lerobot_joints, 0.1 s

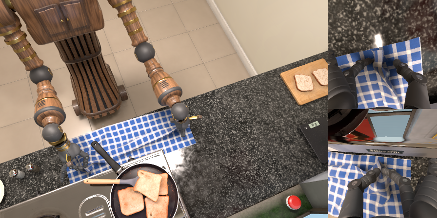R joints 23 -6 87 4 -76 83, 696 -150 67, 54 17 -82, 17 -98 -9, 1, tips 0 -13 145, 23 100 131, 0 5 147, -23 96 135. L joints 40 9 57 -4 -93 154, 674 376 22, 6 20 -98, 94 -35 -2, 50, tips 0 35 145, 23 -103 129, 0 -33 146, -23 -103 129. Torso joints 828. Camera 976 54 1257, -32 20 -93, 37 93 7
{"right_j1.pos": 22.8, "right_j2.pos": -6.5, "right_j3.pos": 86.5, "right_j4.pos": 3.7, "right_j5.pos": -76.0, "right_j6.pos": 82.5, "right_grip.pos": 1, "right_thumb_x.pos": 0.0, "right_thumb_y.pos": -13.1, "right_thumb_z.pos": 145.1, "right_index_x.pos": 23.0, "right_index_y.pos": 100.4, "right_index_z.pos": 130.8, "right_middle_x.pos": 0.0, "right_middle_y.pos": 5.5, "right_middle_z.pos": 146.8, "right_ring_x.pos": -23.0, "right_ring_y.pos": 96.3, "right_ring_z.pos": 134.6, "left_j1.pos": 39.8, "left_j2.pos": 9.4, "left_j3.pos": 56.8, "left_j4.pos": -3.8, "left_j5.pos": -92.7, "left_j6.pos": 153.5, "left_grip.pos": 40, "left_thumb_x.pos": 0.0, "left_thumb_y.pos": 35.1, "left_thumb_z.pos": 145.3, "left_index_x.pos": 23.0, "left_index_y.pos": -102.8, "left_index_z.pos": 128.9, "left_middle_x.pos": 0.0, "left_middle_y.pos": -33.1, "left_middle_z.pos": 146.5, "left_ring_x.pos": -23.0, "left_ring_y.pos": -102.5, "left_ring_z.pos": 129.2, "t1.pos": 828.4}

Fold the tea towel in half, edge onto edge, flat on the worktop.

{"right_j1.pos": 22.7, "right_j2.pos": -6.3, "right_j3.pos": 86.8, "right_j4.pos": 3.9, "right_j5.pos": -76.1, "right_j6.pos": 82.5, "right_grip.pos": 0, "right_thumb_x.pos": 0.0, "right_thumb_y.pos": -12.1, "right_thumb_z.pos": 144.8, "right_index_x.pos": 23.0, "right_index_y.pos": 99.9, "right_index_z.pos": 131.3, "right_middle_x.pos": 0.0, "right_middle_y.pos": 4.1, "right_middle_z.pos": 146.0, "right_ring_x.pos": -23.0, "right_ring_y.pos": 100.7, "right_ring_z.pos": 130.1, "left_j1.pos": 40.2, "left_j2.pos": 9.1, "left_j3.pos": 56.4, "left_j4.pos": -4.1, "left_j5.pos": -92.6, "left_j6.pos": 153.6, "left_grip.pos": 40, "left_thumb_x.pos": 0.0, "left_thumb_y.pos": 35.5, "left_thumb_z.pos": 145.1, "left_index_x.pos": 23.0, "left_index_y.pos": -103.2, "left_index_z.pos": 128.8, "left_middle_x.pos": 0.0, "left_middle_y.pos": -32.8, "left_middle_z.pos": 146.4, "left_ring_x.pos": -23.0, "left_ring_y.pos": -103.2, "left_ring_z.pos": 128.7, "t1.pos": 828.4}
